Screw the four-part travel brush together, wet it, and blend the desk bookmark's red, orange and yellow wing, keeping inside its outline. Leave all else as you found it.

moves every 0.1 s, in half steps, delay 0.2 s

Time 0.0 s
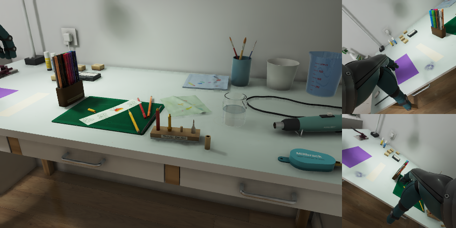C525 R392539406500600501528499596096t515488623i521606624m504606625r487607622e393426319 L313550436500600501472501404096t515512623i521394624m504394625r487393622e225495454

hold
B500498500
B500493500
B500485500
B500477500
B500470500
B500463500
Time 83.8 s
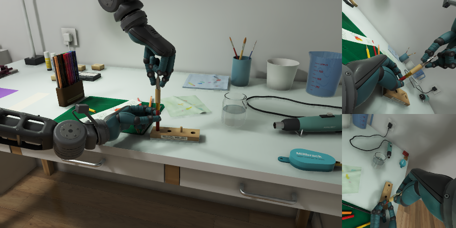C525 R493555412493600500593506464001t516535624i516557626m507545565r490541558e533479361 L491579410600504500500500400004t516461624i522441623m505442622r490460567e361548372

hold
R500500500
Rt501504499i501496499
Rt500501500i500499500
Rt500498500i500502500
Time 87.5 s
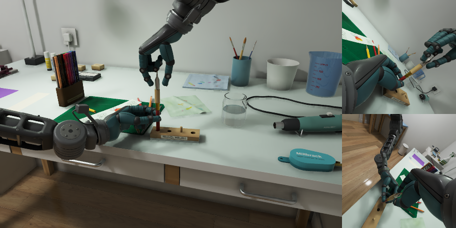C525 R493555412506600503401506486011t515528625i515565626m506544574r490540566e553479340 L491579410600504500500500400004t516461624i522441623m505442622r490460567e361549372

R500502500500376500500
R502500499500376500500e434496571
R503500501502378499500
R503500503502378499500e440488552
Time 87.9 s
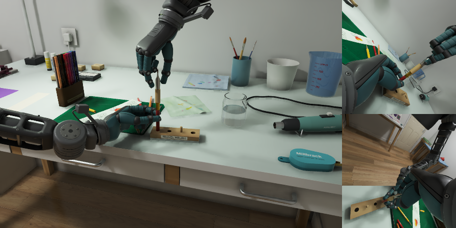C525 R493555412501600506437505423011t515528625i515565626m506544574r490540566e541481354 L491579411600504500500500400004t516461624i522441623m505442622r490460567e361548372

R503502501501378497500
R503500501503388497500e462480531
R503500501504406498500
R505500502501438497500
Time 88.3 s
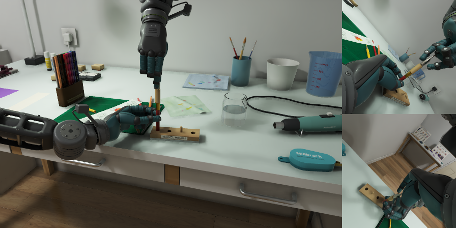C525 R492555412496600505513506401011t515528625i515565626m506544574r490540566e531479362 L491579411600504500500500400004t516461624i522441623m505442622r490460567e361548372

R503502501499472498500
hold
R500500500502500499500
hold
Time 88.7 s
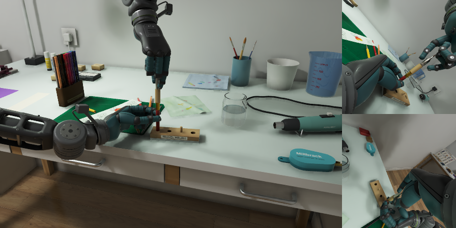C525 R493555412495600504540506409011t515528625i515565626m506544574r490540566e529477364 L491579411600504500500500400004t516461624i522441623m505442622r490460567e361548372

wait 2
Rt500506500i501494500
hold
R501500502i501493500
Rt500505500i501493500
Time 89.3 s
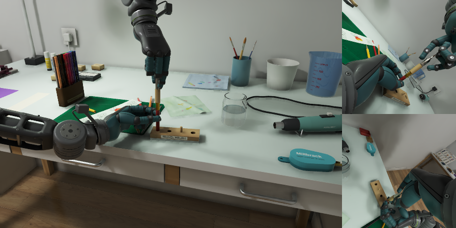C525 R493555412495600505540506409007t515531625i516562626m506544574r490540566e530477364 L491579411600504500500500400004t516461624i522441623m505442622r490460567e361548372

Rt499501500i500496500
Rt500505498i500495498m500500499r500500499
Rt501508497i501493497m500500497r500500497
Rt501510497i501492497
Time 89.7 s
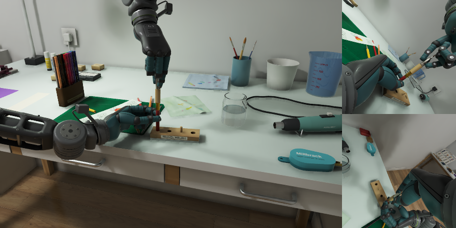C525 R493554413495600505540506409002t515533625i516557627m506544574r490540566e530477364 L491579411600504500500500400004t516461624i522441623m505442622r490460567e361548372

R501500502m500500497r500500497
Rm500500497r500500497
R500500500500504500500i502491497m500500497
R499500498500526500500m500500497r500500497
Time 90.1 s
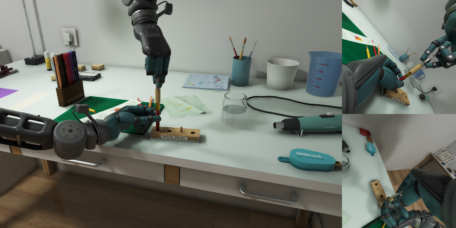C525 R493555413495600505540506409001t515535624i516557626m506544571r490540562e529477364 L491579411600504500500500400004t516461624i522441623m505442622r490460567e361548372

R500500500500550500500e510506493
R500500500500576500500m500500497r500501498
R498498501500590500500e524510485
R497500499498598501500
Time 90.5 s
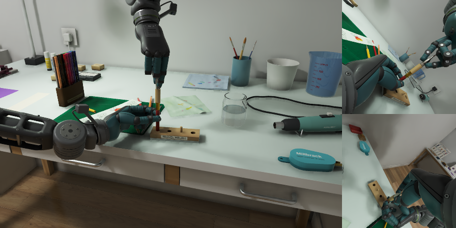C525 R493555413497600506518506402001t514535624i517557626m506544567r490540559e531479362 L491579411600504500500500400004t516461624i522441623m505442622r490460567e361549372

R498500501500600500500
R499500498500602500500e550508457
R499498498499600498500t503509498i500492498r499501499
R500498500498600501500e554494444
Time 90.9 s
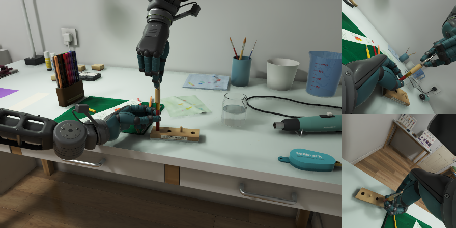C525 R493555413501600507452506412001t514534624i517557626m506544565r490541558e539481356 L491579411600504500500500400004t516461624i522441623m505442622r490460567e361549372

R498500501500600500500
R500500500500602500500
R498500501500600500500e547484436
R500500500500600500500
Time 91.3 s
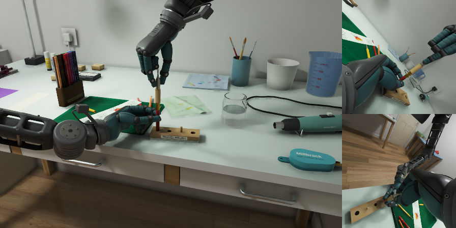C525 R493555413505600504407507463001t514534625i516557626m506544565r489542558e549480345 L491579411600504500500500400004t516461624i522441623m505442622r490460567e361549372

R500500500500598500500
R500502500500594500500e524464456
R500502500500586500500
R500500500500576500500
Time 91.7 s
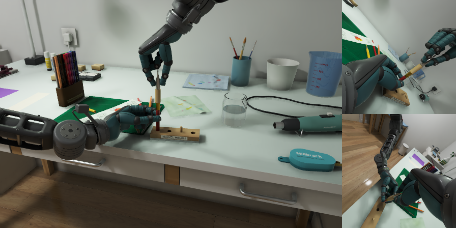C525 R493555413507600500405506531001t514535625i516557626m506544565r489542558e556475334 L491579410600504500500500400004t516461624i522441623m505442622r490460567e361549372

R499500498500568500500e506474484
R500500500499562498500e503490492
R500502500499560498500
R500502500499564498500
